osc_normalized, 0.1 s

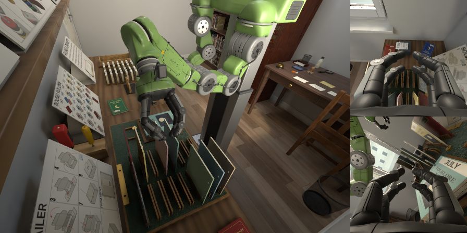R 444 9 168, 1 100 -1, 50 -2 -87, 14, tips 19 -15 146, 18 15 146, -18 15 147, -18 -14 146. L 555 482 416, 0 77 -64, 100 0 0, 13, tips 18 15 147, 18 -14 147, -18 -15 146, -18 15 147. Base. Camera 655 717 695, -33 -67 -66, -91 40 5

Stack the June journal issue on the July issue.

[-0.080, 0.081, 0.035, 0.002, -0.182, 0.005, 0.78, 0.000, 0.000, 0.000, 0.000, 0.000, 0.000, 0.000, 0.000, 0.000, 0.000, 0.000, 0.000, 0.000, 0.000, 0.000, 0.000, 0.000, 0.000, 0.78, 0.000, 0.000, 0.000, 0.000, 0.000, 0.000, 0.000, 0.000, 0.000, 0.000, 0.000, 0.000, 0.000, 0.000, 0.000]
